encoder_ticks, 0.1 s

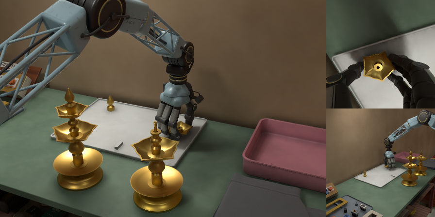R joints -9 61 11 66 -12 54 -165, 884 220 36, 0 0 -100, -99 -12 0, 85, tips 0 -56 176, 30 30 178, 0 52 178, -30 31 178. Torso joints 486. Base. Camera 47 -746 780, 55 69 -46, 78 -63 -2
1945,2745,2176,2795,1911,2667,171,85,0,-56,176,30,30,178,0,52,178,-30,31,178,486,0,0,2048

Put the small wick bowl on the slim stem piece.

1948,2714,2174,2817,1918,2676,194,71,0,-41,175,30,21,176,0,44,178,-30,22,176,486,0,0,2048
